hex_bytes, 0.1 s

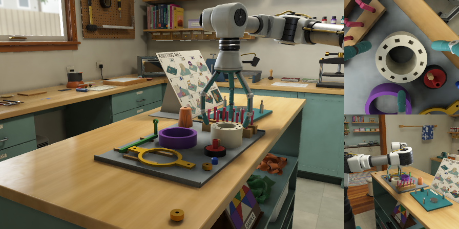R 163 230 908, 0 100 0, -32 0 -95, 112, tips 0 -62 200, 54 31 199, -54 31 199. Camera 311, 0 23 97, 100 1 0

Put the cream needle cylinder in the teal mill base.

7FA80282E8087F77F15BC800800800800800800800800800
